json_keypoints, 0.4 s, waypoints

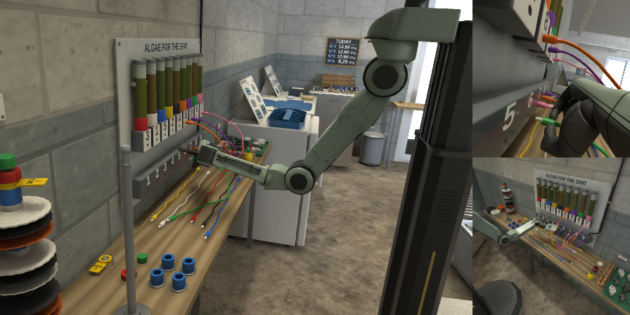R 737 -270 875, 46 -48 -75, -8 -86 50, 2, tips 23 39 129, 24 67 131, 8 54 76, -14 52 67. Camera 252 1183 1400, 20 -93 -31, -97 -23 5
{"arm": {"points": [681.9, -212.3, 964.5, 738.2, -259.9, 869.2, 736.5, -279.1, 880.3], "thumb": [22.7, 39.1, 128.8], "index": [24.5, 67.1, 131.3], "middle": [8.3, 53.7, 75.7], "ring": [-13.9, 51.8, 67.0]}}

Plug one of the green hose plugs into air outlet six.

{"arm": {"points": [696.0, -211.4, 966.8, 750.2, -260.6, 871.2, 748.1, -277.9, 881.0], "thumb": [23.5, 45.0, 126.1], "index": [25.5, 61.3, 128.5], "middle": [8.3, 53.3, 76.5], "ring": [-13.9, 51.0, 67.6]}}
